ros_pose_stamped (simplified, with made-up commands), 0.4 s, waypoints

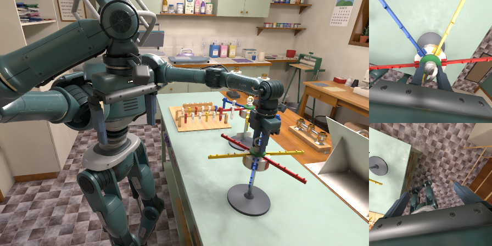R 331 -344 1290, -1 0 -100, -35 -94 0, 110. L 588 47 1094, -1 0 -100, 66 -75 0, 29. Base. Camera 602 -693 1511, -34 83 -44, 92 39 3
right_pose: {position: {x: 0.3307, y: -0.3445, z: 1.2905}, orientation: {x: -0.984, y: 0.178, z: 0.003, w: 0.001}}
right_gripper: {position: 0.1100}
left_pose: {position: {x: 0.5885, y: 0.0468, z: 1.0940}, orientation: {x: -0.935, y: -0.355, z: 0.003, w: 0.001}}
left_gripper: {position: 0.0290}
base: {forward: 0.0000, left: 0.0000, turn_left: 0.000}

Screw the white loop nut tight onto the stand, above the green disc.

right_pose: {position: {x: 0.3308, y: -0.3443, z: 1.2905}, orientation: {x: -0.984, y: 0.178, z: 0.003, w: 0.000}}
left_pose: {position: {x: 0.5877, y: 0.0459, z: 1.0939}, orientation: {x: -0.996, y: 0.094, z: 0.000, w: 0.000}}
left_gripper: {position: 0.0179}
